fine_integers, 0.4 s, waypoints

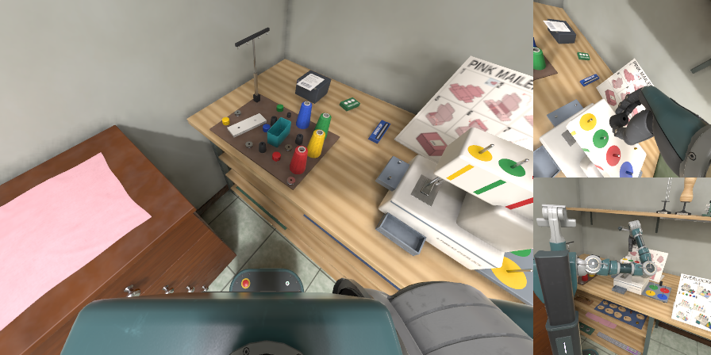R 347 -496 341, 1 0 -100, 94 -35 1, 19, tips 15 28 124, 24 63 125, 6 63 125, -10 43 56, -22 41 51. Base. Head 0 59. Camera 117 -7 542, 52 0 -86, 0 -100 0
34746,-49595,34071,25701,17920,80,1950,1507,2828,12430,2362,6274,12521,552,6280,12521,-998,4297,5579,-2183,4147,5124,0,0,0,-12,10267

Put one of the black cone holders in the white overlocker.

34713,-49550,34129,25694,17922,49,480,1620,3961,12146,2253,5679,12337,553,5676,12304,-1013,4279,5572,-2135,4108,5170,-570,-337,-733,-6,10267
